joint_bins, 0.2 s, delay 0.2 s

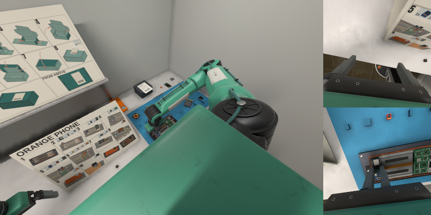R joints 64 54 -104 130 54 -74 85, 355 -216 32, 0 0 -100, -5 -100 0, 15. L joints 21 71 -35 137 69 -94 56, 365 333 154, 0 0 -100, 2 -100 0, 110. Torso joints 708. Base. Head -42 53. Camera 109 -49 688, 44 -40 -80, -67 -75 0

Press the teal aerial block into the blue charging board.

127 127 128 126 128 129 127 0 129 127 128 127 128 127 128 255 128 128 128 128 128 128
